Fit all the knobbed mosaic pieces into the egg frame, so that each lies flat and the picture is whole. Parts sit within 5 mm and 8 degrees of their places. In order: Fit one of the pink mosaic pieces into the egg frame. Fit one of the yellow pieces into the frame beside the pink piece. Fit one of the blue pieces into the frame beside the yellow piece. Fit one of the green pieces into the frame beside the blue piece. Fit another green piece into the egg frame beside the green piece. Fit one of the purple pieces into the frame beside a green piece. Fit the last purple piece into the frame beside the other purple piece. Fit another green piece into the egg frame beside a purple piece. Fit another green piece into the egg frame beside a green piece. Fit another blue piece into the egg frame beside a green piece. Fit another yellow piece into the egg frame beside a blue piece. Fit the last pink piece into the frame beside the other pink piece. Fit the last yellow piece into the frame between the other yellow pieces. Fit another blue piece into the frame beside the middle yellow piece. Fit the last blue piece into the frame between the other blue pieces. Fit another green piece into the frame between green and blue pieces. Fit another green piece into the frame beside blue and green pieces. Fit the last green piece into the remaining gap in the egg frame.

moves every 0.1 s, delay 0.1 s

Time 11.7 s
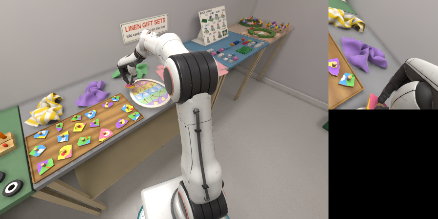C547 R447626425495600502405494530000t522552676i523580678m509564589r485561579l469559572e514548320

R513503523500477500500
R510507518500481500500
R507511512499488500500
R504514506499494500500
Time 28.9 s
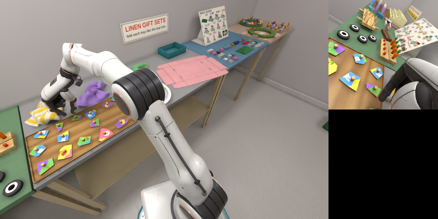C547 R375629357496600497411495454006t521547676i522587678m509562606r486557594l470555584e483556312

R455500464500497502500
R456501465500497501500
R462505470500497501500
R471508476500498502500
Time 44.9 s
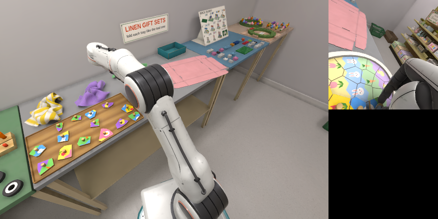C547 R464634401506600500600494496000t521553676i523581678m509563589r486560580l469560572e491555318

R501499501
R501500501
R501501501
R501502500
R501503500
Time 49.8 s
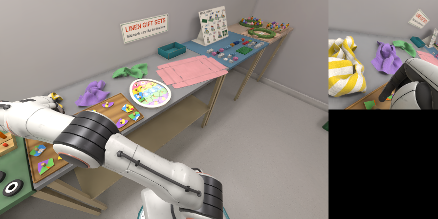C547 R367633350502600506534494594007t521546677i522586678m509562605r486557594l470555585e461567289

hold
hold
hold
R502499500
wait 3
R500501500
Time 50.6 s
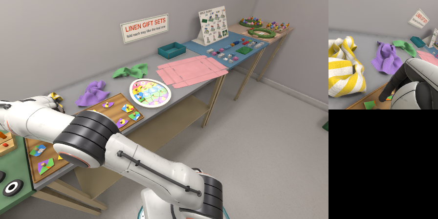C547 R368633350502600506534494594007t521546677i522586678m509562605r486557594l470555585e461566289

R500504500
R500508500
R501509499t500503500i500497500
R501508499t500505500i501495500
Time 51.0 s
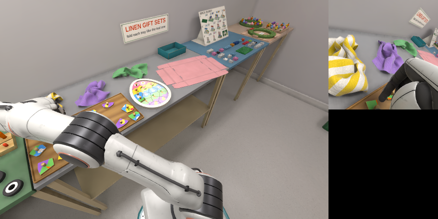C547 R367637350502600506534494594006t521547677i522586678m509562605r486557594l470555585e460567289

R501504499500499500500t500505500i501495500
R501502500t500505500i501494500
Rt500505500i500497500
Rt500503499i500496499m500500499
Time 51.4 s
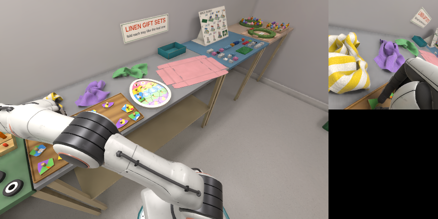C547 R367638350502600506533494594000t521551677i523581679m509562605r486557594l470555585e460567289

Rt501506497i501493497m500500496r500501497l501501497
Rt501509496i502490496m500499495r500500496l501501496
R502498499m500500495r500500496
R502493499t501510497m500500495r500500496l501501496
R502486500m500500496r500500496
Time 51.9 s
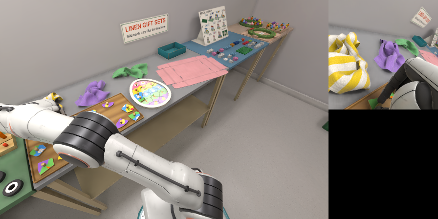C547 R367638350502600506533494594000t521551676i523580678m509562601r486557590l470556581e460567289

R504479501m500500496r499500496l501501497
R508476502m500500496r499501496l500501497
R519477506500498500500
R531482512500496500500m500500496r500501496l500501497
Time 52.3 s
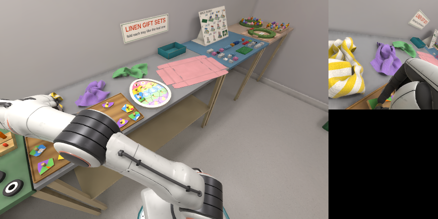C547 R369630351502600506532494594000t521551676i523580678m509562595r486558585l470558577e465562289

R543490517500495500500m500500496r500501496l500501497
R549497519500494500500
R555499521500493500500m500501497r500502498l500501498
R557498522500493500500
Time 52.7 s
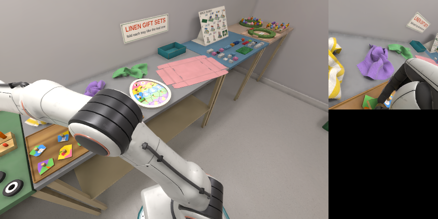C547 R388627359501600506524494597000t521551676i523580678m509563591r486559581l469559573e484546288

R559499522500494500500
R560499522500494500500r499502499
R558499522501494499500
R559499523501493499500
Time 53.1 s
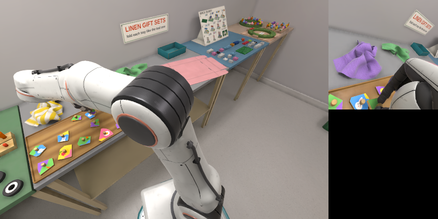C547 R413627370500600505514495599000t521551676i523580678m509564589r486561580l469560572e505536285

R557499522500493499500
R558499523500494499500
R559499523501494499500
R559499523501494499500
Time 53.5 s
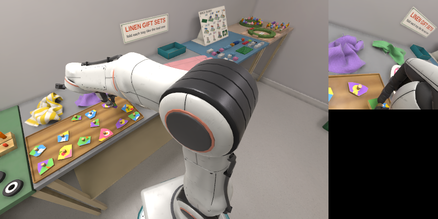C547 R438627380500600505503495600000t521551676i523580678m509564589r485561580l469560572e520533280

R559499523501493500500
R556499522501493500500
R548502518501495499500
R539506515501496499500
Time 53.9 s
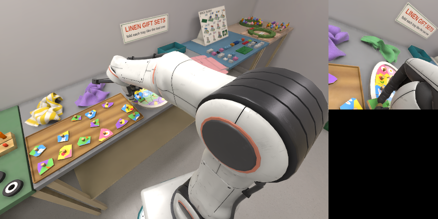C547 R462627391499600506492494600000t521551676i523580678m509564589r485561580l469560572e527532273

R526511510
R513513505500499499500
R504512502t502510497
R502510500
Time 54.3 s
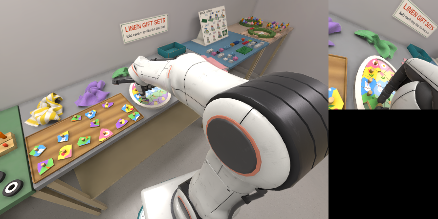C547 R471632395499600505488495599000t521551676i523580678m509564589r485561580l469560572e527532274

R501505499
hold
hold
R500499500501502500500
